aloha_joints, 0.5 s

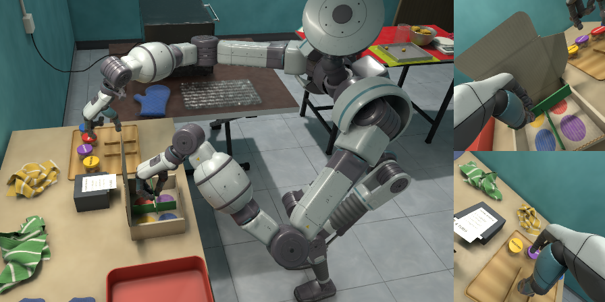R joints 116 32 -77 74 63 -79 34, 934 -179 157, -19 -11 -98, 98 6 -20, 49, tips 21 11 153, 21 105 155, 9 54 93. L joints 74 26 -28 111 25 -101 34, 781 147 124, 0 -1 -100, -100 0 0, 0, tips 22 -49 153, 31 -67 154, 5 -66 155. Torso joints 363. Base. Camera 803 1108 1047, -21 -76 -62, -97 22 5
[1.287, 0.445, -0.489, 1.930, 0.445, -1.764, 0.602, 0.00, 0.022, -0.049, 0.153, 0.031, -0.067, 0.154, 0.005, -0.066, 0.155, 2.019, 0.566, -1.346, 1.284, 1.105, -1.385, 0.601, 0.41, 0.021, 0.011, 0.153, 0.021, 0.105, 0.155, 0.009, 0.054, 0.093, 0.363, 0.000, 0.000, 0.000]

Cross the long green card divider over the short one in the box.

[1.290, 0.447, -0.490, 1.929, 0.445, -1.768, 0.599, 0.00, 0.024, -0.070, 0.145, 0.030, -0.055, 0.149, 0.006, -0.057, 0.151, 1.986, 0.509, -1.416, 1.251, 0.960, -1.119, 0.393, 0.41, 0.021, 0.011, 0.153, 0.021, 0.105, 0.155, 0.009, 0.054, 0.092, 0.363, 0.000, 0.000, 0.000]
